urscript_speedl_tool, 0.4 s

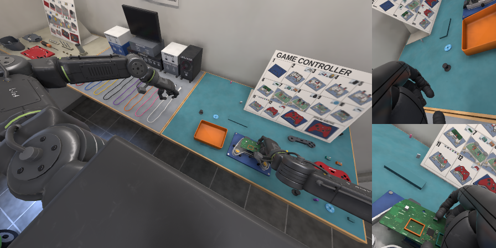R 303 516 190, -16 97 20, 48 -10 87, 23, tips 14 15 91, 14 63 92, 5 38 54, -8 35 48, -18 35 43. L -80 442 408, 0 100 0, -98 0 -19, 12, tips 14 -22 90, 14 -57 92, 6 -37 63, -9 -34 56, -18 -33 50. Base. Head 29 59. Camera 565, 0 86 52, 100 0 0

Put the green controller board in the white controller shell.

speedl(in_tool([0.003, 0.002, 0.004, 0.00, 0.00, 0.00]), a=5) # right
rq_move(230) # right
set_thumb([0.000, 0.000, 0.000]) # right
set_index([0.000, 0.000, 0.000]) # right
set_middle([0.000, 0.000, 0.000]) # right
set_ring([0.000, 0.000, 0.000]) # right
set_little([0.000, 0.000, 0.000]) # right
speedl(in_tool([0.000, 0.000, 0.000, 0.00, 0.00, 0.00]), a=5) # left
rq_move(216) # left
set_thumb([0.000, 0.000, 0.000]) # left
set_index([0.000, 0.000, 0.000]) # left
set_middle([0.000, 0.000, 0.000]) # left
set_ring([0.000, 0.000, 0.000]) # left
set_little([0.000, 0.000, 0.000]) # left
set_base([0.000, 0.000, 0.000])
set_head([0.00, 0.00])
